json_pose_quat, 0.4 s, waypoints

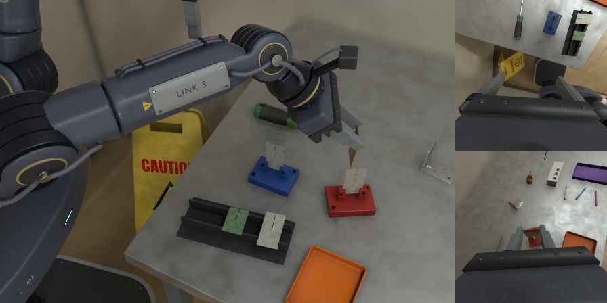R 675 211 1061, 64 20 -74, 24 -97 -6, 35. L 399 325 1167, 0 0 -100, 0 -100 0, 110. Camera 670 -367 1663, -22 61 -76, 96 29 -4
{"right": {"position": [0.675, 0.211, 1.061], "rotation": [0.071, -0.927, -0.105, -0.354], "gripper": 0.035}, "left": {"position": [0.399, 0.325, 1.167], "rotation": [0.001, 1.000, 0.000, -0.001], "gripper": 0.110}}

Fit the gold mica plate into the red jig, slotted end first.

{"right": {"position": [0.685, 0.216, 1.049], "rotation": [0.057, -0.912, -0.152, -0.377], "gripper": 0.000}, "left": {"rotation": [0.000, 1.000, 0.000, 0.000]}}
